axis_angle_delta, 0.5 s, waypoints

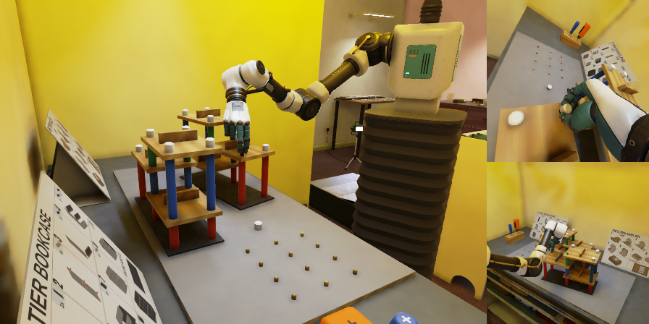R 582 -368 204, 2 2 -100, 77 63 3, 11, tips 16 33 123, 23 60 126, 5 59 124, -10 42 56, -22 42 51. Base. Camera 1352 179 450, -78 -55 -30, -58 82 1

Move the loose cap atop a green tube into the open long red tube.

position: 0.0 0.0 -0.8; gripper: 0.0; thumb: 0.2 1.7 -0.6; index: -0.2 -1.1 -0.4; middle: 0.0 -0.7 -0.3; ring: 0.0 0.0 0.0; little: 0.0 0.0 0.0
base: 0.0 0.0 0.0
